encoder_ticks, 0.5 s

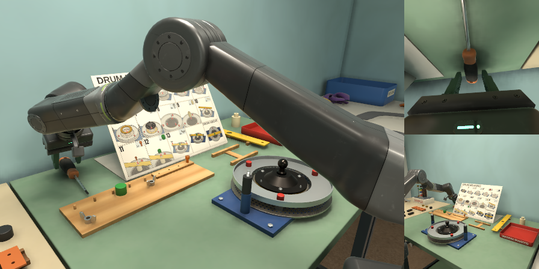R joints 10 75 31 -16 48 33, 873 -254 884, 41 -28 -87, 57 82 0, 47. Torso joints 464. Base. Camera 320 348 1239, 24 -91 -34, -96 -27 2
2162,2899,2396,1863,2594,2418,47,464,0,0,2048

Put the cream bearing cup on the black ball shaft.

2134,2696,2687,1869,2549,2440,47,464,0,0,2048
